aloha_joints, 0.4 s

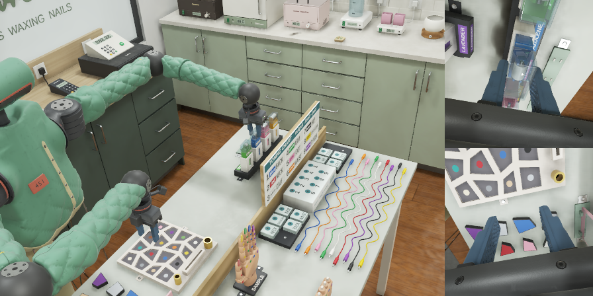R joints 105 33 -106 133 -87 76 20, 513 -22 202, 0 0 -100, 98 -21 0, 50. L joints 84 83 -89 102 80 -86 -84, 673 679 161, 3 13 -99, -97 23 0, 28. Torso joints 726. Base. Camera 1163 -902 1246, -31 76 -57, 94 32 -9
[1.462, 1.445, -1.546, 1.775, 1.399, -1.497, -1.459, 0.25, 1.827, 0.582, -1.858, 2.319, -1.516, 1.323, 0.344, 0.46, 0.726, 0.000, 0.000, 0.000]

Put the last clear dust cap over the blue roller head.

[1.490, 1.440, -1.611, 1.766, 1.394, -1.459, -1.454, 0.20, 1.825, 0.579, -1.859, 2.315, -1.516, 1.323, 0.342, 0.46, 0.727, 0.000, 0.000, 0.000]
